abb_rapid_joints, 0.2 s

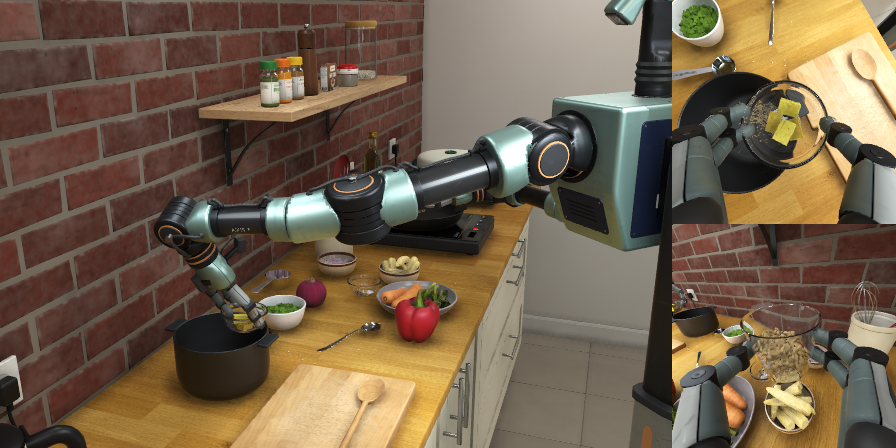R joints 44 -13 47 71 -63 6, 696 110 1128, 31 94 -14, 95 -32 0, 57, tips 0 -38 146, 12 37 147, -12 35 147. L joints 7 77 40 101 -100 -32, 327 697 1070, 13 -47 -87, -96 -28 0, 77, tips 0 50 145, 12 -46 145, -12 -42 144. Torso joints 836. Camera -860 1005 1615, 88 -37 -29, -40 -92 -2
T_ROB_R: MoveAbsJ [44.0,-13.0,47.4,70.7,-63.3,6.3], vmax, fine, tool0;
T_ROB_R: g_MoveTo 56.7;
T_ROB_R: Set_thumb [0.0,-38.0,145.6];
T_ROB_R: Set_index [11.5,36.7,146.6];
T_ROB_R: Set_middle [-11.5,35.0,146.7];
T_ROB_L: MoveAbsJ [6.9,76.7,39.7,100.6,-100.2,-31.7], vmax, fine, tool0;
T_ROB_L: g_MoveTo 76.8;
T_ROB_L: Set_thumb [0.0,50.2,145.5];
T_ROB_L: Set_index [11.5,-45.7,145.2];
T_ROB_L: Set_middle [-11.5,-41.9,144.3];
Set_torso [835.8];

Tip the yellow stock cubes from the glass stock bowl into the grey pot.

T_ROB_R: MoveAbsJ [43.9,-13.0,47.5,70.7,-63.4,6.3], vmax, fine, tool0;
T_ROB_R: g_MoveTo 41.8;
T_ROB_R: Set_thumb [0.0,-23.8,143.5];
T_ROB_R: Set_index [11.5,25.0,144.8];
T_ROB_R: Set_middle [-11.5,23.3,144.7];
T_ROB_L: MoveAbsJ [1.5,79.9,46.3,100.5,-93.9,-27.4], vmax, fine, tool0;
T_ROB_L: g_MoveTo 61.8;
T_ROB_L: Set_thumb [0.0,33.6,145.2];
T_ROB_L: Set_index [11.5,-30.9,143.7];
T_ROB_L: Set_middle [-11.5,-29.1,142.7];
